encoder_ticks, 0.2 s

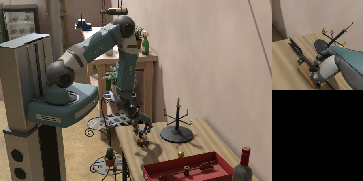R joints -52 55 132 -44 9, 296 336 52, -7 7 -100, 71 71 0, 33, tips 15 21 124, 24 69 126, 6 70 125. Torso joints 657. Base. Camera 776 -1085 897, -31 87 -38, 94 34 0
1455,2669,3553,1545,2150,33,15,21,124,24,69,126,6,70,125,657,0,0,2048

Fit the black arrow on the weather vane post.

1454,2668,3554,1545,2151,24,15,26,124,24,63,126,6,65,125,657,0,0,2048
